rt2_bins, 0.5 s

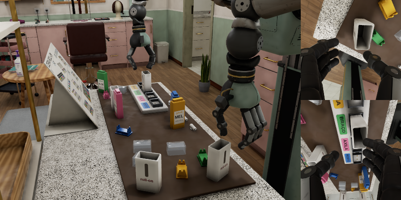R 490 -309 920, 0 18 -98, -100 3 1, 47, tips 0 -33 145, 23 31 146, 0 31 147, -23 31 147. L 407 338 889, 0 0 -100, 44 -90 0, 48, tips 0 34 144, 23 -32 146, 0 -32 146, -23 -32 146. Base. Camera 769 875 1231, -24 -90 -37, -96 27 -3

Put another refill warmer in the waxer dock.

0 205 179 117 103 127 128 160 128 128 128 128 128 128 128 128 128 128 128 128 128 128 128 128 128 128 158 128 128 128 128 128 128 128 128 128 128 128 128 128 128 128
